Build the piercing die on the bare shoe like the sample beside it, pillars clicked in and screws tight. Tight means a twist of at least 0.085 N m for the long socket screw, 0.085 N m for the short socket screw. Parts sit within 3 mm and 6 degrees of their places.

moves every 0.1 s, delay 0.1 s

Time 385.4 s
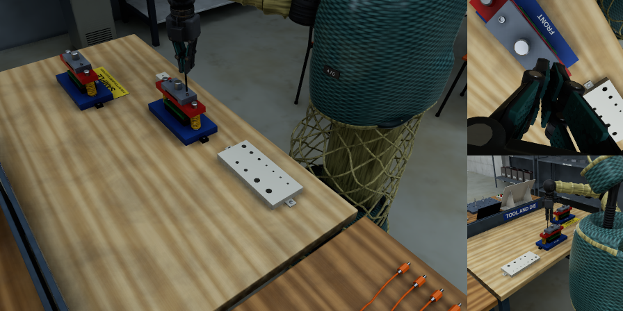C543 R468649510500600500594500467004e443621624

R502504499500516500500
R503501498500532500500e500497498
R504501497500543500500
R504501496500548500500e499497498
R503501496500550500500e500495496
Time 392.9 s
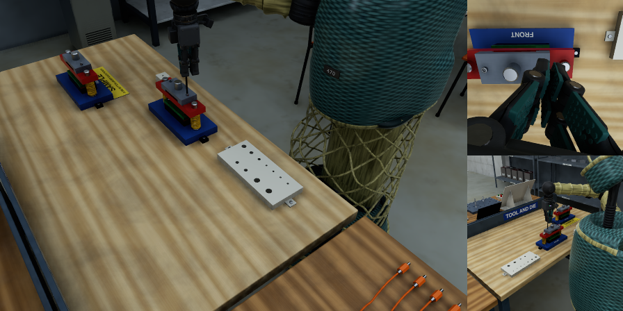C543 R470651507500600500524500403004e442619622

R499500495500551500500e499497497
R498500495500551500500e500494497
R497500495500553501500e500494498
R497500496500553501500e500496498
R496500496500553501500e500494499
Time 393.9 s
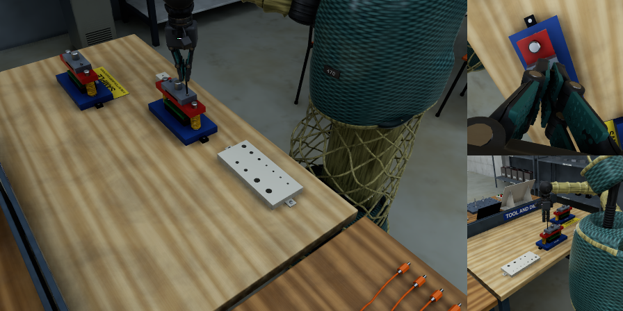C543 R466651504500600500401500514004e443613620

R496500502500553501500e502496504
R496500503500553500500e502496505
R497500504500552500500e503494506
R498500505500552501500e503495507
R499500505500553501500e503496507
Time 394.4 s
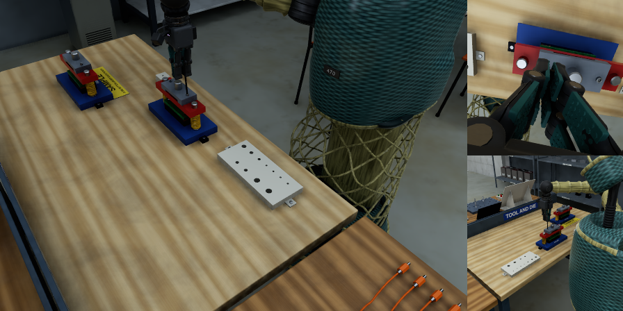C543 R464651505501600500457500590004e444610623

R500500505500552500500e503495506
R501500505500551500500e503495505
R502500504500550500500e502497505
R503500504500551500500e502497504
R503499503500541500500e502496503
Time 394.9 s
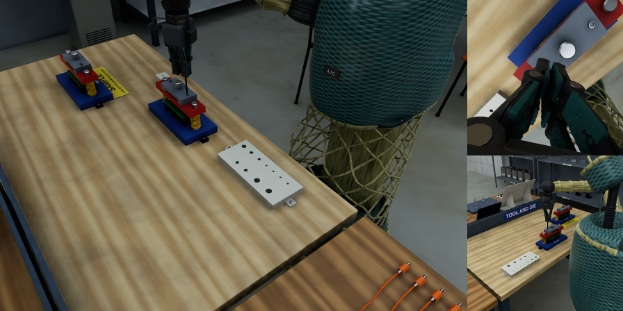C543 R464651508500600500551500586004e446608626

R501497501500517500500
R499495499500492500500
R498495497500469501500
R498498496500455501500e498503494
R499499495501450500500e496507493
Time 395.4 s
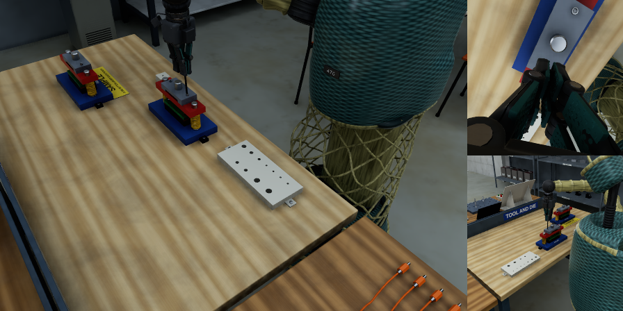C543 R464650508500600499562501579004e446607627

R499500494501448500500e496506493
R500500494500448500500e497505493
R502500494500448500500e497505494
R503500495500448500500e497505494
R503500495500447500500e498503494
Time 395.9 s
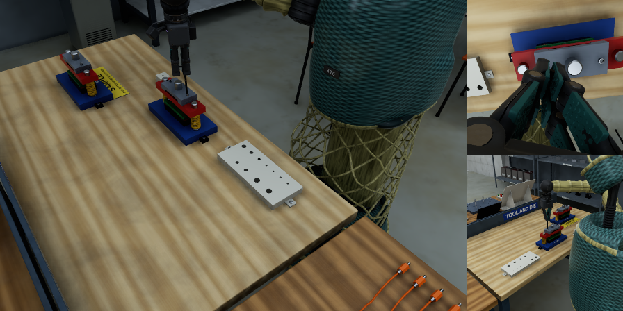C543 R464650506500600500471500596004e444610623

R504500496500448500500e498504494
R505499497500448500500e498504494
R506500497500448500500e498503495
R506500498500447500500e498505496
R506500499500447500500e498506497
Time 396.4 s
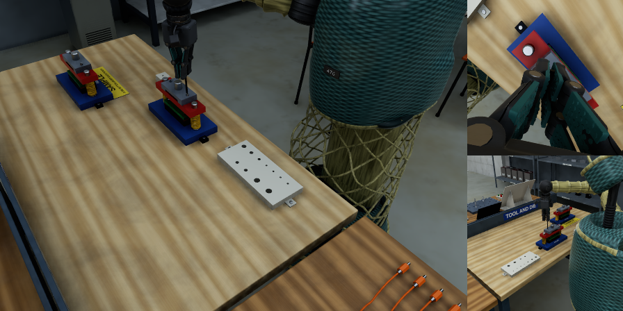C543 R466650504500600500404500528004e443612620

R506500501500447500500e499505498
R506500502500448500500e499506500
R505500503500447500500e499507502
R504499503500447500500e499507502
R503500504500448500500e500506502
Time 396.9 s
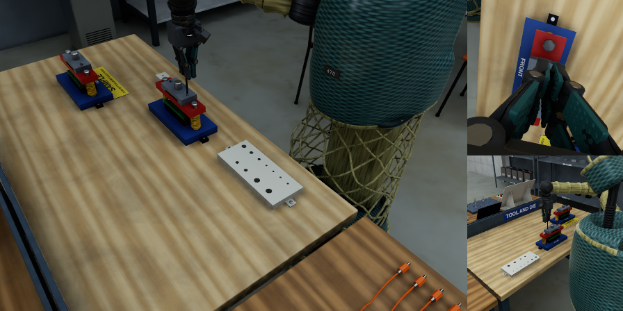C543 R469650504500600500424500435004e442615619

R503500505500449500500e501504503
R502499505500450500500e501504503
R501499505500450500500e500507505
R499500505500450500500e500508505
R498500505500449500500e501505504
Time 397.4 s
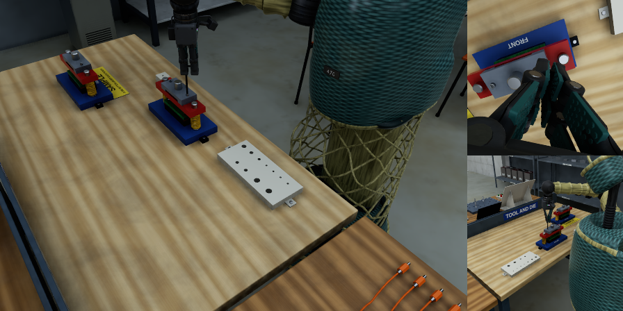C543 R470650507500600500510500400004e442618621

R498500504500449500500e501504503
R498499503500450500500e500506503
R496500503500450500500
R496501502500459500500e500506502
R499504501500479501500
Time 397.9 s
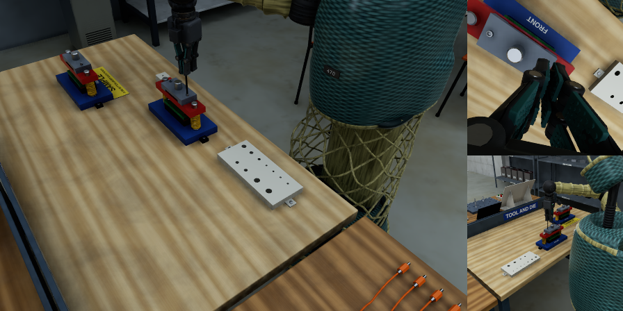C543 R468650509500600500587500450004e443621623

R501505500
hold
hold
R501500499501517500500
R503500498501534500500
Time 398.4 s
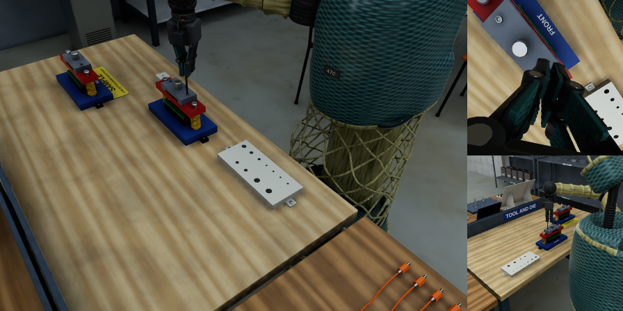C543 R468651510500600499594500467004e443623624

R504500497500544500500e500495497
R504500496500548500500e499498496
R503500496500549500500e499497496
R502500495500549500500e499496497
R502500495500550501500e499495497
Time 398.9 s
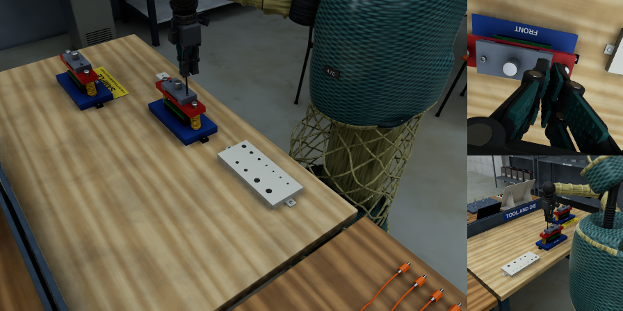C543 R469651508500600500543500410004e442620622

R501500494500551501500e499494496
R499500494500552500500e500492496
R498500495500552500500e500494497
R497500495500552500500e500495498
R497500496500551501500e500495498
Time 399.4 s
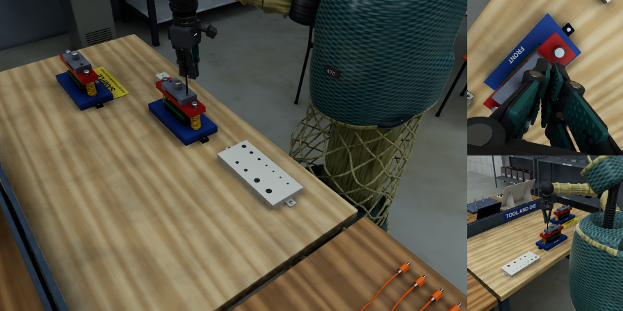C543 R469651505500600500450500413004e442617620

R496500496500552501500e500495499
R495500497500552501500e501493499
R495500498500552501500e501494501
R495500500500552501500e501496502
R495500500500549500500e501496503
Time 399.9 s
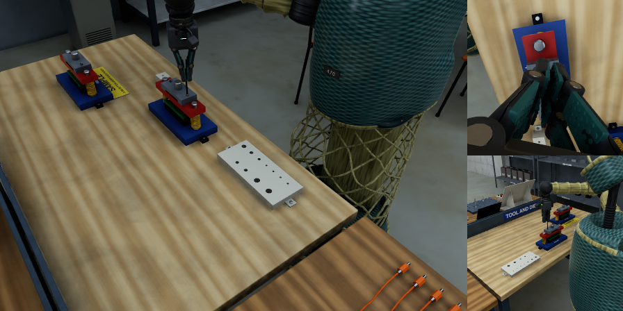C543 R467651504500600500400500492004e442614620

R496500501500538500500e501497504
R498500501500528501500e501498502
R498500501500523501500
R498500501500522501500
R498500501500523500500
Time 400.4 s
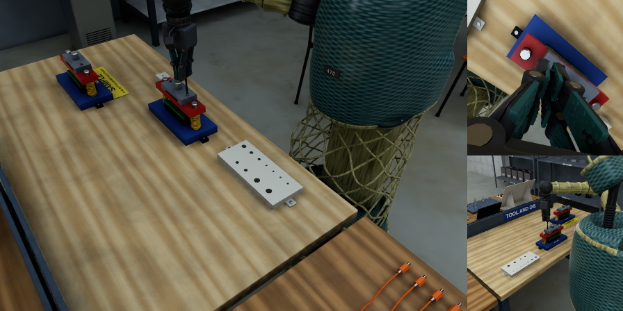C543 R465651504500600500415500553004e443612621

R498500501500523500500
R499500501500522501500e500501502
R499500501500522501500
R499500502500522500500
R499500502500522500500
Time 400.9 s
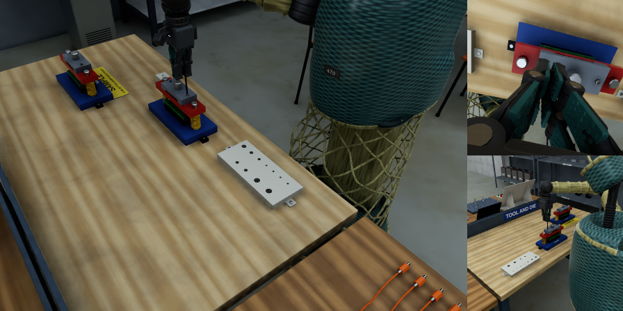C543 R464651505500600500449500586004e443611622

R499500502500522501500
R499500502500522501500e501500502
R499500502500522500500
R500500502500522500500
R500500502500522501500
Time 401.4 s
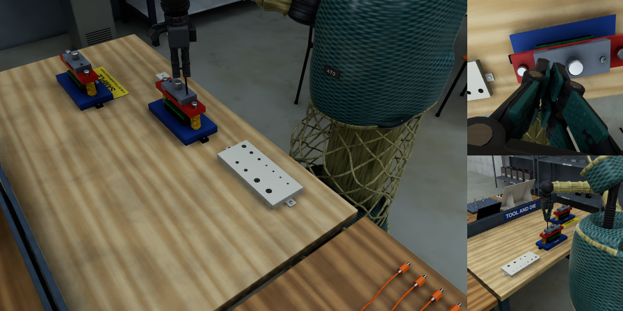C543 R464651506500600500488500599004e444610624

R500500502500522501500e501500502
R500500502500523500500
R500500502500523500500
R501500502500523501500
R501500502500521501500e501498502
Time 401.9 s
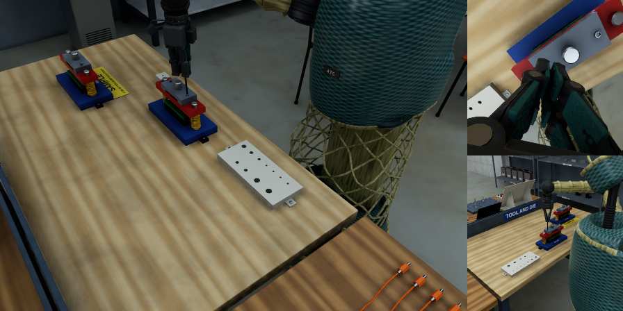C543 R464651508500600500530500595004e445609625

R500500499500496500500
hold
hold
hold
hold
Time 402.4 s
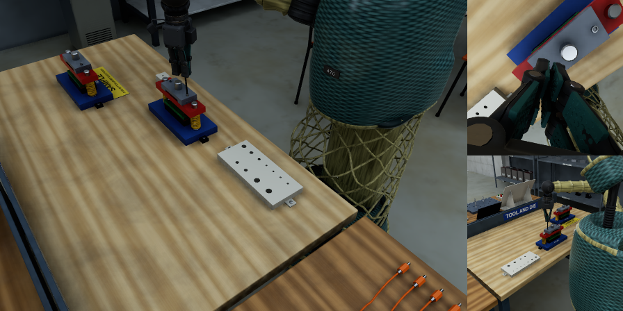C543 R464651508500600500535500594004e445608626

R500496500
R500491500
R500481501
R499474505500499500500
R492478519500494500500e506502517
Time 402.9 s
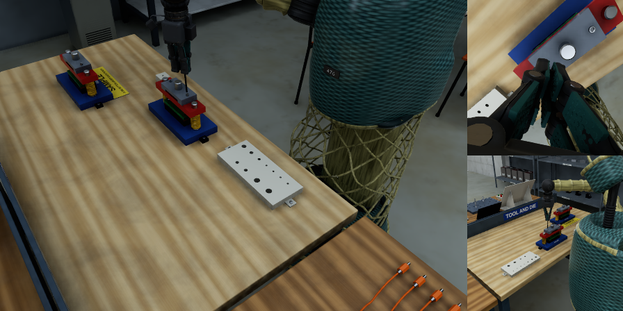C543 R464647508500600499535500594004e446607626

R485489534500488500500e510512532
R481500543501484500500e513517541
R480507545501483500500
R481514543501482500500
R481517542501481500500
